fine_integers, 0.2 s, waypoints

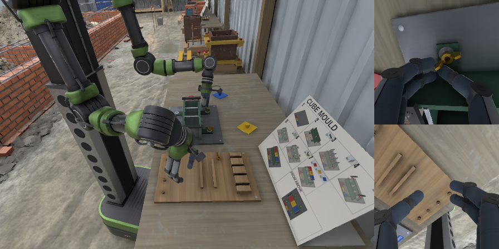R 494 -323 1013, 0 0 -100, -42 -91 0, 39, tips 0 -29 145, 12 28 147, -12 28 146. L 445 241 900, -10 11 -99, 4 -99 -11, 2, tips 0 10 144, 12 -11 146, -12 -7 144. Base. Camera 637 -702 1500, -25 76 -60, 96 27 -6
49360,-32261,101338,-30666,6742,-68,3936,0,-2854,14534,1152,2811,14688,-1151,2773,14647,44461,24136,89979,-30263,-647,1488,205,0,1021,14402,1151,-1095,14575,-1151,-694,14413,0,0,0

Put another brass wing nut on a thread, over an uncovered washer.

49345,-32267,101335,-30661,6741,-61,3917,0,-2806,14516,1151,2881,14664,-1151,2783,14642,44825,24435,90218,-31280,-723,1610,3593,0,2821,14502,1152,-2810,14627,-1151,-2694,14613,-1,6,1
